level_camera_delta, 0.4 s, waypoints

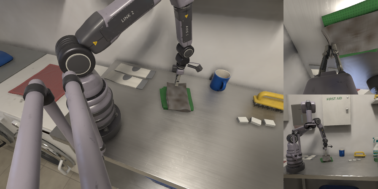R 187 513 601, 0 100 7, -10 7 -99, 5. Camera 569, 0 71 70, 100 0 0

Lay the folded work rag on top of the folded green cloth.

R499488499500500500525
